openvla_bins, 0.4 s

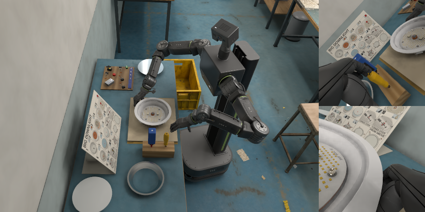R -141 13 1899, 4 89 45, -91 21 -35, 1, tips 15 28 90, 16 46 92, 6 37 61, -8 34 55, -18 33 50. L 120 130 1502, -5 67 74, 99 15 -7, 81, tips 13 10 103, 18 -89 104, 3 -90 105, -11 -90 102, -24 -88 86. Base. Camera 1410, 5 -68 -74

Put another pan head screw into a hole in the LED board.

128 125 125 128 128 128 0 128 130 128 128 127 128 128 128 128 128 128 127 128 128 127 128 128 128 128 128 128 255 128 128 128 128 128 128 128 128 128 128 128 128 128 128 128 128 128 128
